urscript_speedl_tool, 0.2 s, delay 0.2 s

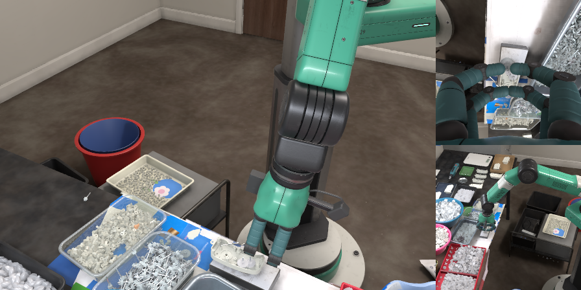R 75 523 445, -17 98 -2, -33 -7 -94, 6, tips 18 -11 131, 18 10 131, -18 6 130, -18 -6 130. Camera 1311, 0 59 81, 100 0 0

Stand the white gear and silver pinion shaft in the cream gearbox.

speedl(in_tool([-0.085, 0.002, 0.042, -0.19, 0.03, -0.08]), a=5)
rq_move(255)
set_thumb([0.000, 0.000, 0.000])
set_index([0.000, 0.000, 0.000])
set_middle([0.000, 0.000, 0.000])
set_ring([0.000, 0.000, 0.000])
